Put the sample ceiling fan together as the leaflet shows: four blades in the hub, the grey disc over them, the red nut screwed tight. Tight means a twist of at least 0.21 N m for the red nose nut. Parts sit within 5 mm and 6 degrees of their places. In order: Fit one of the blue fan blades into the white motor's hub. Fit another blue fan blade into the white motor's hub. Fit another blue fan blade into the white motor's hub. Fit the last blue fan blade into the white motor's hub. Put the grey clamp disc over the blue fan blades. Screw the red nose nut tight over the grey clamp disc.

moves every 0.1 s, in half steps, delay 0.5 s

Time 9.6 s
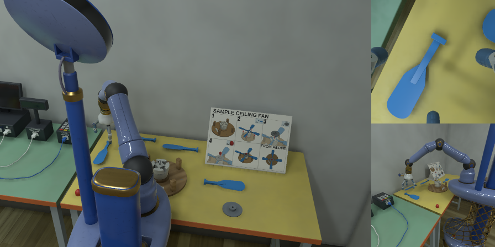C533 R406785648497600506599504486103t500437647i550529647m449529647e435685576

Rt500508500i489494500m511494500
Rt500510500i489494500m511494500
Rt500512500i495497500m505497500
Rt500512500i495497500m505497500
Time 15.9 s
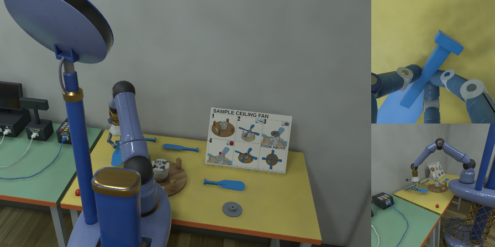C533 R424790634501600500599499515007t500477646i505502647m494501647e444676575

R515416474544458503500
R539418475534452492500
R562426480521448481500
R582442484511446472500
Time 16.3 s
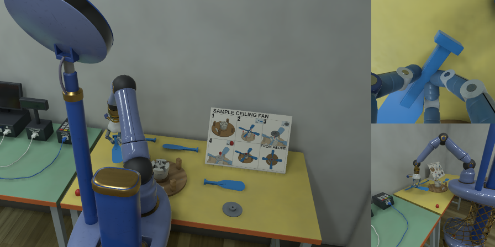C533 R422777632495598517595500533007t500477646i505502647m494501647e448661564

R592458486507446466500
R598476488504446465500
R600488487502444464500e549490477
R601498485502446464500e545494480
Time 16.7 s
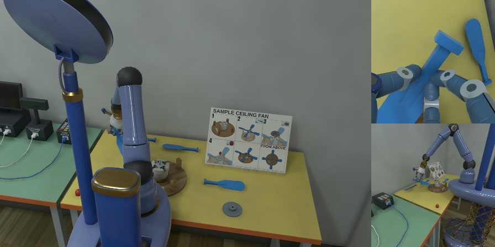C533 R430759627488591539577483562007t500477646i505502647m494501647e458647546

R602506479500446463500e538496481
R599512474497446464500e533496483
R599520469495444465500
R596530462492444466500
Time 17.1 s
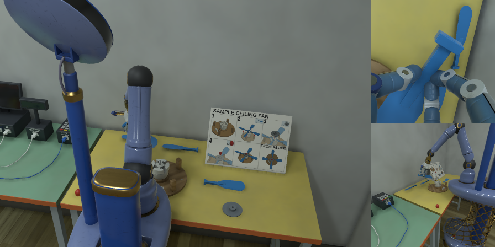C533 R450753624494591540539465585007t500477646i505502647m494501647e468643539

R590538455484448470500
R575542449470454479500
R559544451458460487500
R541544458459466494500
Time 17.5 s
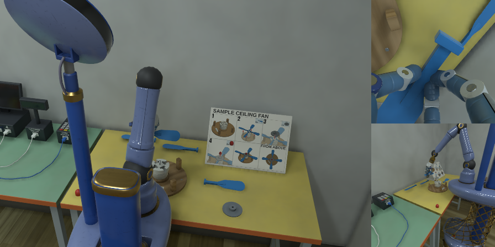C533 R475756618502592539485462591007t500477646i505502647m494501647e476642535

R526546463466472499500
R514542471476480501500
R506536481487488501500
R501520492496494500500
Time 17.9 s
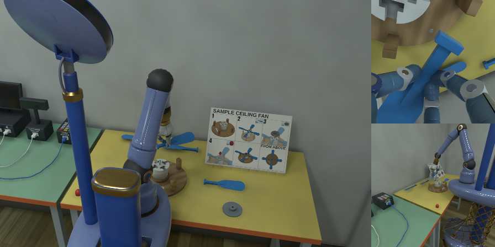C533 R489765608505598522453483587007t500476646i505502647m494501647e487645537

hold
hold
hold
R500508500
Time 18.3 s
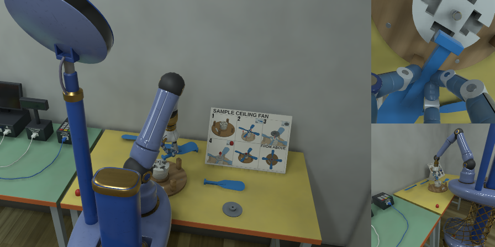C533 R493774601502600504439498579007t500477646i505502647m494501647e495651544

R500516500500498500500
R499514502
R501508503
R502508501
R500508500
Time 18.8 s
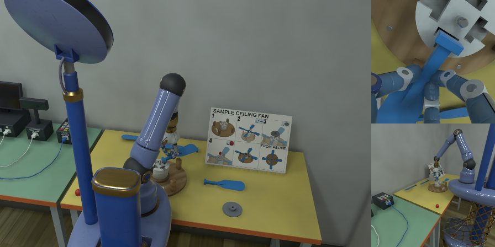C533 R493775601502600504439498579007t500477646i505502647m494501647e495651545

R500506500
R500504500
hold
hold
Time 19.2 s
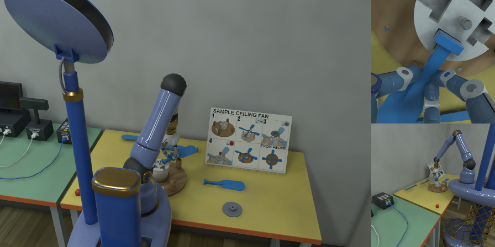C533 R493778601502600504438499578007t500477646i505502647m494501647e496653546

hold
R500506500
R500512500
R500512500
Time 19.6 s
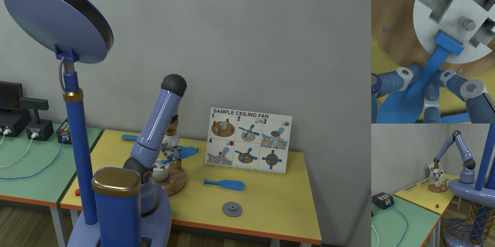C533 R493779601502600504438498579007t500476646i505502647m494501647e496653547

R500510500
R501506498
hold
hold
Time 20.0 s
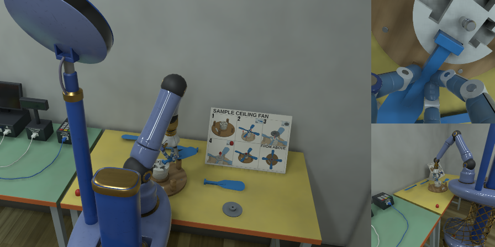C533 R493780601502600504438499578007t500476646i505502647m494501647e496654548

hold
Rt500493499i503503500m497504500
Rt500495498
Rt500495498i503503500
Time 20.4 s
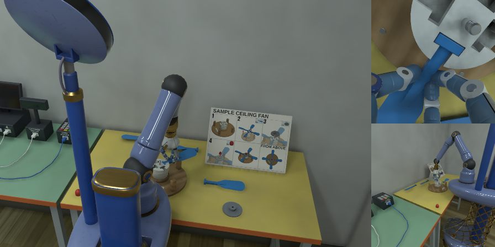C533 R493782601502600504438498578007t500477646i505502647m494501647e496655549

Rt500492500i504503500m498503500
Rt500490502
Rt500493502i502501500
Rm499500500
hold
